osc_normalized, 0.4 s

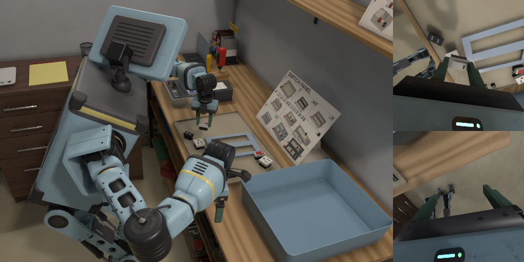R 401 -335 193, 0 0 -100, 0 -100 0, 110. L 454 213 126, 0 -1 -100, 92 -39 1, 44. Base. Camera 210 -1068 1027, 13 80 -59, 99 -13 4

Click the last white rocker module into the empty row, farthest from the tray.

[0.000, 0.000, 0.000, 0.000, 0.000, 0.000, -1.00, -0.016, 0.729, 0.037, 0.004, 0.000, 0.199, 0.38, 0.000, 0.000, 0.000]
